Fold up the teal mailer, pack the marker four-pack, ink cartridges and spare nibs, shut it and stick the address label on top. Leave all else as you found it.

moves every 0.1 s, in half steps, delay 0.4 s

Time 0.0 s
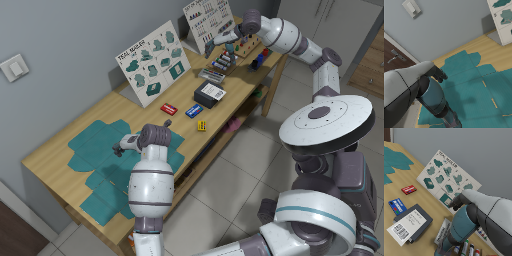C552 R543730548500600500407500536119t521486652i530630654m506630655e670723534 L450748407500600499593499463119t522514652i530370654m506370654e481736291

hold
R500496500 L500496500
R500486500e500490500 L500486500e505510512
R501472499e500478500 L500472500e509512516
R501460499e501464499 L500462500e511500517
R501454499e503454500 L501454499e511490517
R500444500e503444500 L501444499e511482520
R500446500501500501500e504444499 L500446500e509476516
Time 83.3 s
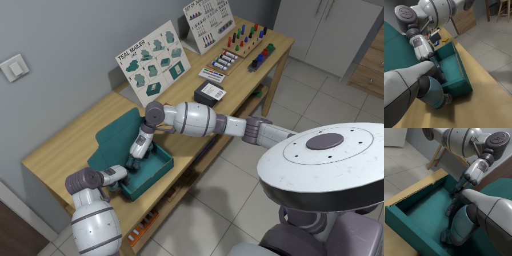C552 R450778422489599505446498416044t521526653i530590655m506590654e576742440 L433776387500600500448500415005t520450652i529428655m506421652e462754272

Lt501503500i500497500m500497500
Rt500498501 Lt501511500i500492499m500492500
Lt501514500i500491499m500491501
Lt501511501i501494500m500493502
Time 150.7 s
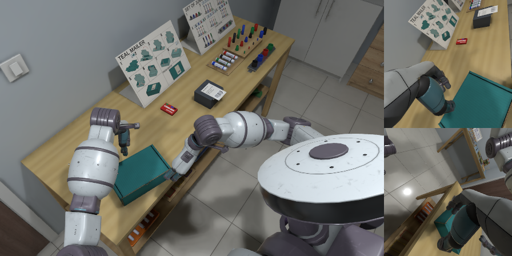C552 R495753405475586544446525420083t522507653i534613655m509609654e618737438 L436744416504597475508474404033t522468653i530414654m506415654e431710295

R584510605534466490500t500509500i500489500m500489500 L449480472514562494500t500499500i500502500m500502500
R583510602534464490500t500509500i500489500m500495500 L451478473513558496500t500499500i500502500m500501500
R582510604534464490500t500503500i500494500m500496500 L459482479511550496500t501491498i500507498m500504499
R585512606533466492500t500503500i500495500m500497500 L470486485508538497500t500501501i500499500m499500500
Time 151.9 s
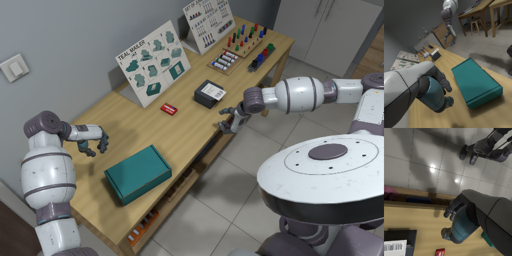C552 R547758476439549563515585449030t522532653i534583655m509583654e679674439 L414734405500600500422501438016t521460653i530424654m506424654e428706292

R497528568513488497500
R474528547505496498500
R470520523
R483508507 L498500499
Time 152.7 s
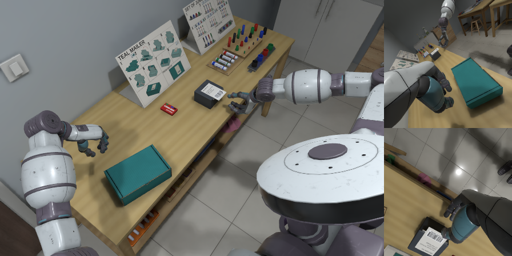C552 R557765506425538555530593477030t521533653i534583654m509583654e680672438 L413734405500600500422500438016t521460653i530424654m506424655e428706292

hold
R498500499
R498500499
hold
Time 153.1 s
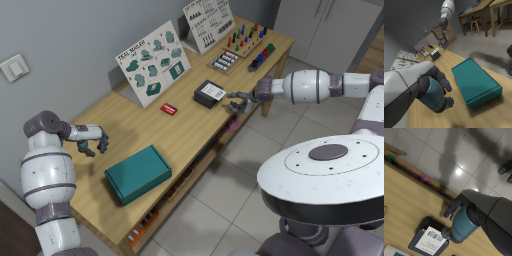C552 R556765506426537556530593478030t521533653i534583654m509583654e680673438 L413734405500600500422500438016t521460653i530424654m506424655e428706292

hold
R481500515
R465500529
R456502534
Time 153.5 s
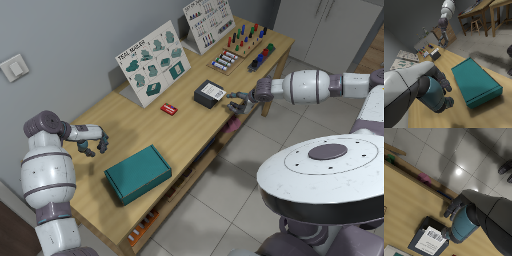C552 R556765506426537556530593477030t521533653i534583654m509583654e680674438 L413734405500600500422500438016t521460653i530424654m506424655e428706292

R459500533
R465500529
R472498524
R483500512
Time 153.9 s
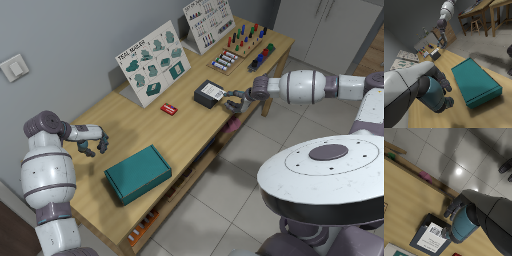C552 R551765510426538555530593477030t521533653i534583654m509583654e678679439 L413734405500600500422500438016t521460653i530424654m506424655e428706292

hold
hold
Rt500502500i500499500m500499500
Rt500506500i500495500m500496500
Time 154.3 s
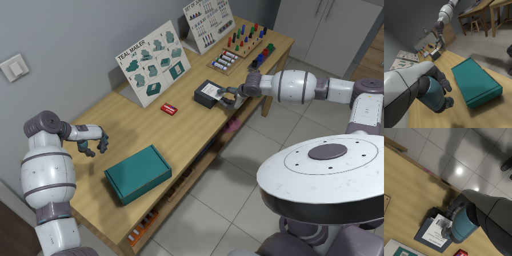C552 R544765515426538555530593477030t521533653i534583654m509583654e672689442 L413734405500600500422500438016t521460653i530424654m506424655e428706292

hold
Ri500495500m500496500
Rt500504500i500495500m500496500
Ri500495500m500496500
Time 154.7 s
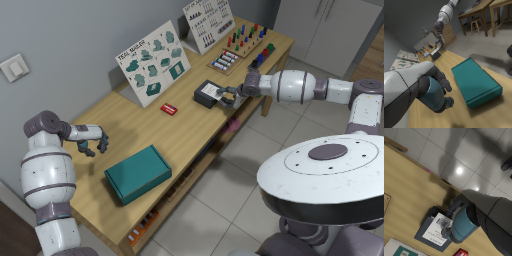C552 R544765515426538555530593477029t521533653i534582654m509582654e671689442 L413734405500600500422500438016t521460653i530424654m506424655e428706292

Rt500504500i500495500m500496500
Rt500504500i500495500m500496500
Rt500504500i500495500m500496500
Rt500504500i500495500m500496500
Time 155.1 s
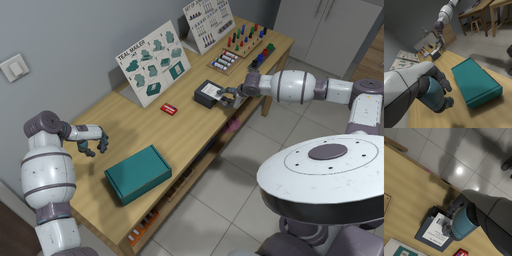C552 R544765515426538555530593477015t522540653i534575655m509576654e671689442 L413734405500600500422500438016t521460653i530424654m506424655e428706292

Rt500504500i500495500m500496500
Rt500504500i500495500m500496500
Rt500504500m500496500
Rt499500500i500499499m500496500
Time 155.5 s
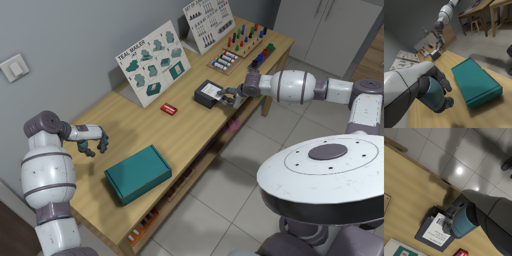C552 R544765515426538555530593477006t522544653i534570655m509572654e671689442 L413734405500600500422500438016t521460653i530424654m506424655e428706292

Rt500506498i499496498m500499499
Rt501512495i498493497m499497497
Rt502518494i498491497m499495497
hold
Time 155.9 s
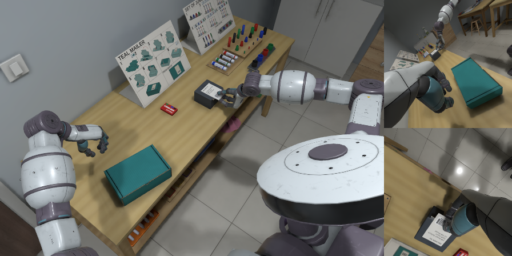C552 R544765515426538555530593477000t522547654i534566655m509567654e671689442 L413734405500600500422500438016t521460653i530424654m506424655e428706292

hold
Ri497491496
hold
R500498500
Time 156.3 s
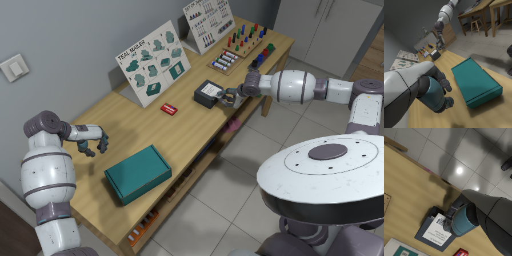C552 R544765515426537556530593477000t522549653i534565655m508565653e671689442 L413734405500600500422500438016t521460653i530424654m506424655e428706292

R500484500
R500468500
R500454500
R500440500t501511496i498489496m499488494
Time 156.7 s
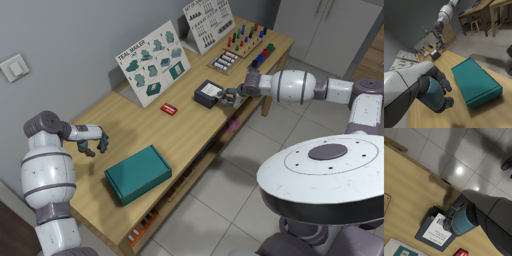C552 R544765515426537555530593477000t522549653i533565654m508565653e671689442 L413734405500600500422500438016t521460653i530424654m506424655e428706292

R500422500
R498410495t503507497i499492497m499480489
R484426474t504506498i499498500m500491496
R464440455499502502500t504508497i499497499m500490495
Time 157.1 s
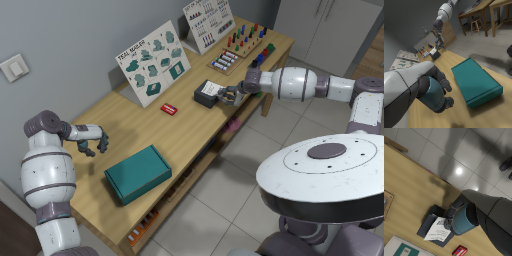C552 R544758515426538555530592477000t520555651i533564654m509575658e672686442 L413734405500600500422500438016t521460653i530424654m506424655e428706292

R441464430500506500500t504510497e478518512
R426486411500508500500
R418496400500506500500
R418498400500506500500
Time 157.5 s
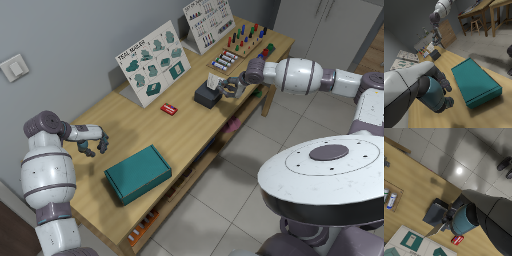C552 R541741510426537556530593477000t519556651i533559653m508570656e673682442 L413734405500600500422500438016t521460653i530424654m506424655e428706292

R420496401499508502500
R420496401499508502500
R418496400500506500500
R419496399500506500500
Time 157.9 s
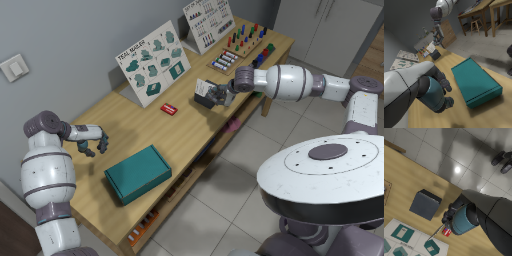C552 R525739491429538560529593476000t519556651i533560653m508571656e663693446 L413734405500600500422500438016t521460653i530424654m506424655e428706292

R418496400500508500500
R420496401500508500500t504507497i498497498m500490495
R418498400500508500500t504509497i498496498m500489495
R421498399500508500500t504510496
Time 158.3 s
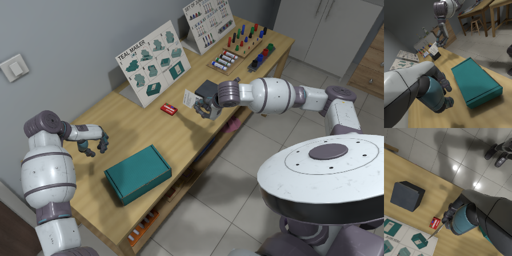C552 R511738472432538563528593475000t519556651i533560653m508571656e650705448 L413734405500600500422500438016t521460653i530424654m506424655e428705292

R419496399499508502500t504504499i499498500m500491496
R420496401499506502500t504505498i499497499
R420496401500506500500i499497499
R420496401500508500500t503505498
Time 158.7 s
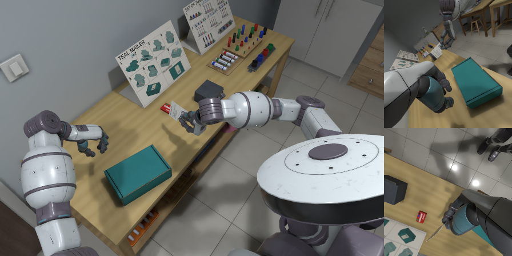C552 R495737451435538566527593473000t519556651i533561653m509571656e625719448 L413734405500600500422500438016t521460653i530424654m506424655e428705292

R419496399500508500500e364518467
R419496399500506500500e369474485
R420496401500506500500t503506498i499496498e372430505
R424496407499506502500t504508497i499495498m499490495e377406507
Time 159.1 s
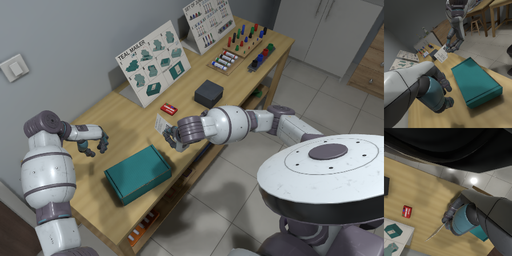C552 R477736427439538570525593472000t519555651i533562654m509570656e590730442 L413734405500600500422500438016t521460653i530424654m506424655e428705292

R434506422497506501500t504510497e396416501
R446514443i498494498m499489495e421432496
R463528475496500498500e459452502
R479534503t504510496e491476504
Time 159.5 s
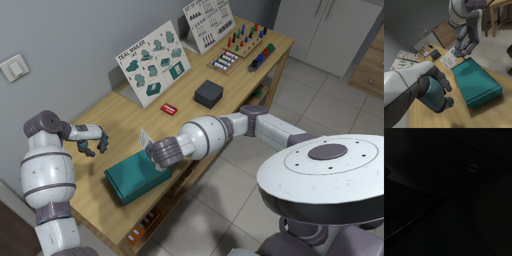C552 R461735406443536574522593472000t519555651i533561654m509570656e563719440 L413734405500600500422500438016t521460653i530424654m506424655e428706292

R492526512
hold
Rt503508497i499495497m500491495
Rt503506498i499497498m500492496
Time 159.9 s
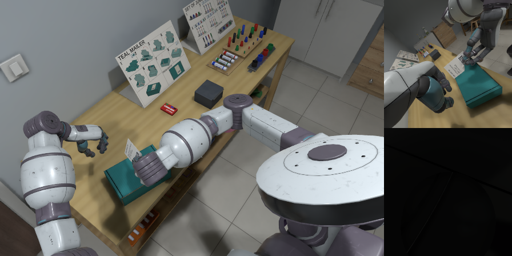C552 R453739398445536575522593471000t519555651i533562654m508570656e552710439 L413734405500600500422500438016t521460653i530424654m506424655e428706292

hold
hold
R502500501
hold
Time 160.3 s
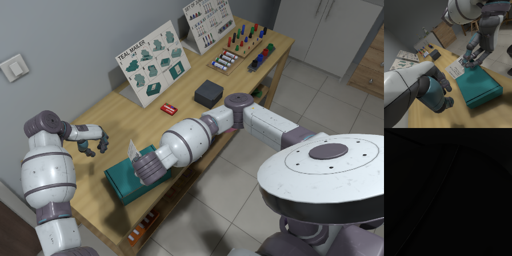C552 R452741399444537574522593470000t519555651i534561654m509569655e552709439 L413734405500600500422500438016t521460653i530424654m506424655e428705292

hold
hold
R500498500493504510500
R503498499484506519500
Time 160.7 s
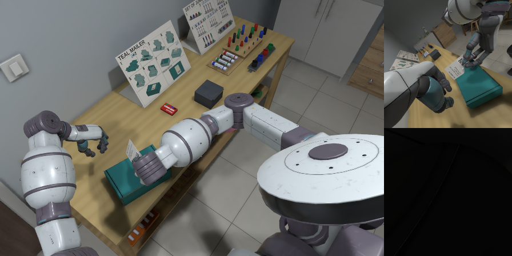C552 R452741399444537574523593470000t520555651i534562654m509570656e553709440 L413734405500600500422500438016t521460653i530424654m506424655e428705292

R506500501475508528500
R506500501471508535500
R507500499468508537500
R505500498468508537500t503508497i498495498m500491495
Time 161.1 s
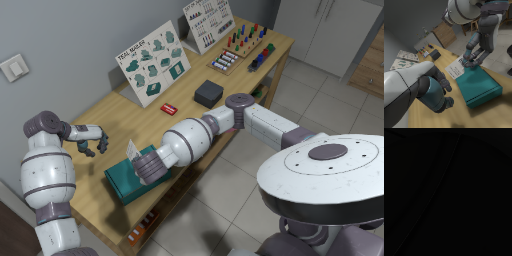C552 R452741399444538573516592465000t520555651i534562654m509570656e555711440 L413734405500600500422500438016t521460653i530424654m506424655e428705292

R504500500469510538500t503510497i498494498m500490495
R506500501469510538500t504511496
R507500499467508539500
R507500499468508540500
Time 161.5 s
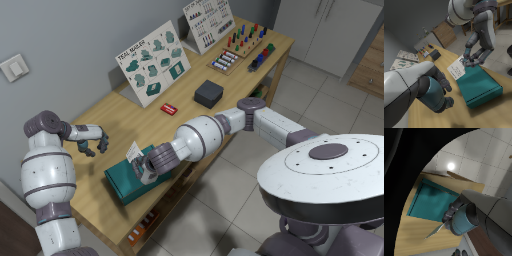C552 R453741399439540568491582444000t520555651i533562654m509570655e570719443 L413734405500600500422500438016t521460653i530424654m506424655e428705292

R507502499469508538500
R505502498470508537500
R504502497476506530500
R504500497484506523500
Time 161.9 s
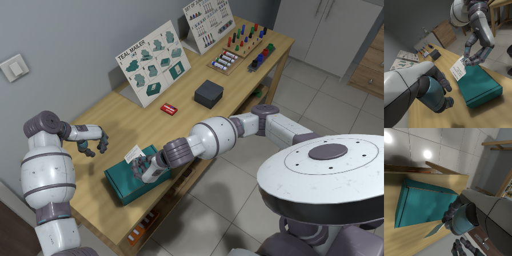C552 R454741399434538564466561429000t520555651i533562654m509570656e586729442 L413734405500600500422500438016t521460653i530424654m506424655e428705292

R503500499491502513500
hold
R499500502499500502500t503505498i499496498m499492496
hold
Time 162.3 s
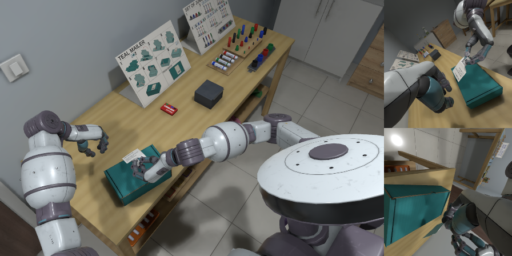C552 R455741399430536561453541422000t520555651i533562654m509570656e597736439 L413734405500600500422500438016t521460653i530424654m506424655e428706292

hold
R501520498 L522504505500502500500
R500542496 L547510508
R503552495t503507498m499492496 L572518512500502500500e505520494
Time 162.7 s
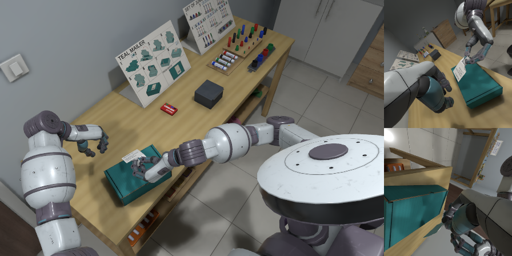C552 R455741399429535561450536421000t520555651i534562654m509570655e600738438 L413734405500600500422500438016t521460653i530424654m506424655e428705292

R503546495t503506499 L580518514500502500500
R503540495 L580522514500502500500
R503534495t503506498 L574530513500502500500
R502520496 L560538510
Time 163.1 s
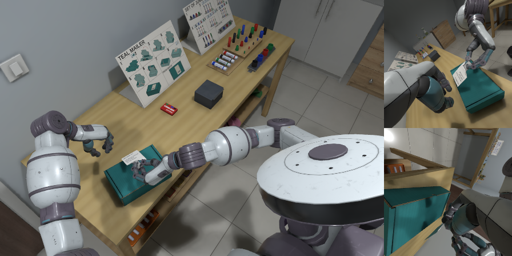C552 R455747398429535561450536421000t520555651i534562654m509570655e601740436 L420736406500600500421500438016t521460653i530424654m506424655e429707292

L548544507
L538550506
L529550504
L519548503
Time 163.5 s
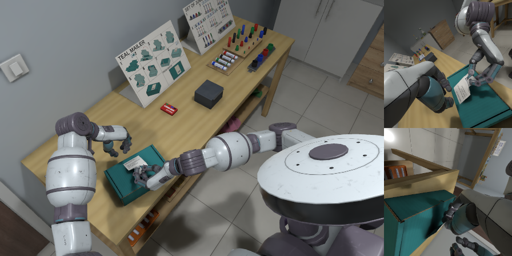C552 R455754397429535561450536421000t520555651i534562654m508569655e604743433 L436741409499600500420499440016t521460653i530424654m506424655e431712291

L510544503
L504542502e504512496
L500536500
L498528499
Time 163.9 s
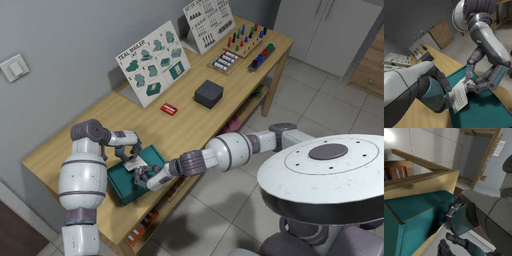C552 R455755397429535561450536421000t520555651i534562654m508569655e604744433 L444752410500600500420500440016t521460653i530424654m506424655e434720291

L500522500
L502514501
hold
L500506500t500500501m500499500
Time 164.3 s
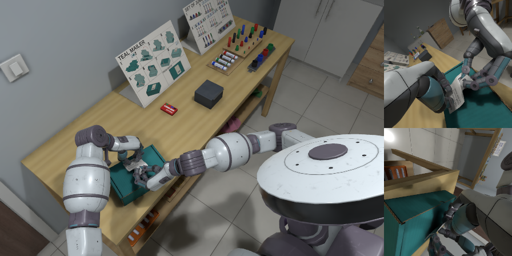C552 R455755397429535561450536421000t520555651i534562654m508569655e604744433 L444760410500600500420500440016t521460653i530424654m506424655e435722290

hold
Lt500501501m500498500
R500496500 Lm500499500
R500492500i498496499 Lt499503500
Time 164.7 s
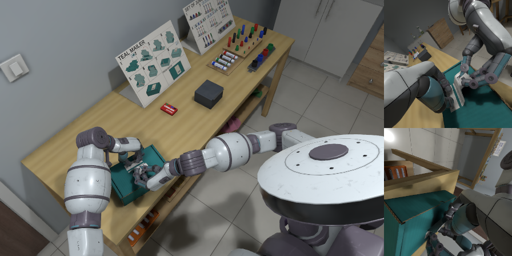C552 R455755397429535561450536421000t520555651i534562654m508569655e604744433 L444761411500600500420500440015t522459653i530424654m506425654e436723290

R499492502t502499500i499501500m500497498
R500494500t502488502i500512502m501506499 Lt499503501
Rt502481502i502517501m501512499 Lt499503501
Rt501481502i501514501m501511500 Lt499503501
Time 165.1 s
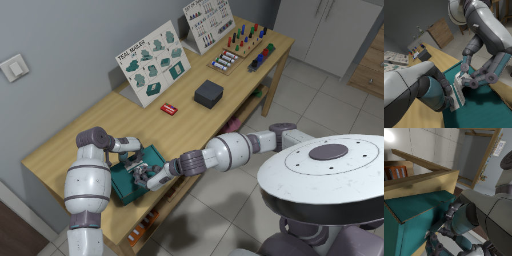C552 R455754397429535561450536421000t520555651i534563654m508569655e604744433 L444761411499600500420499440015t522459653i530424654m506423654e436723290

Rt500487501i500514500m500508500
Rt500495500i499510499m500505500 Li500499501
Rt500499500i499509499
R500500496t500501500i499507500m500500499
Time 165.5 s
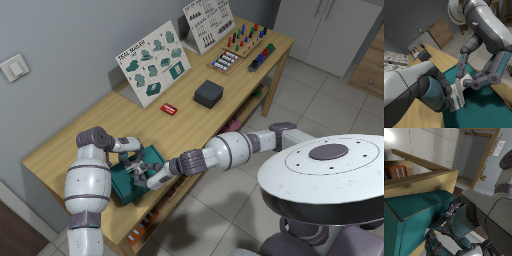C552 R456753397429535561450536421019t522539653i535576655m509580654e604743434 L444761411500600500420500440016t521460653i530424654m506423654e436723290

R510500485m500499500
R522500471i500500501m500499500
R530498459i500498500m500498500
R536496460i500497500m500497500 Lt499501500
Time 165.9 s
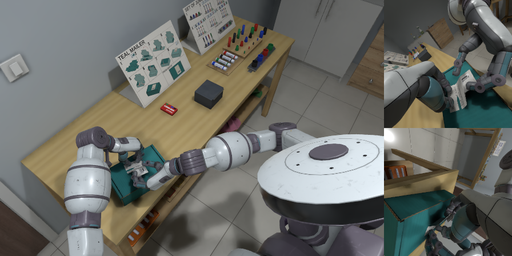C552 R456753397429535561450536421031t522534653i533587654m509584654e604743434 L444761411500600500420500440017t521461654i530424655m506423654e436723290

R547488486i500497500
R559482516i500497500 Lt500499500
R566476538i500497500
R569472546498500499500t500497500i500501500m500503500
